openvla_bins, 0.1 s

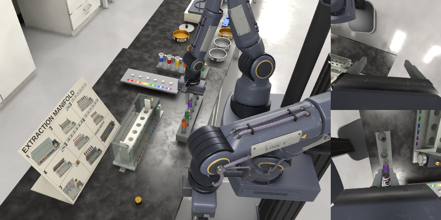R 110 -35 1400, 0 70 71, -94 -24 24, 18. L 79 228 734, 0 70 71, -8 71 -70, 110. Base. Camera 1115, 0 -70 -71

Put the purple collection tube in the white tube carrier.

128 116 116 128 128 128 1 128 128 128 128 128 128 255 128 128 128
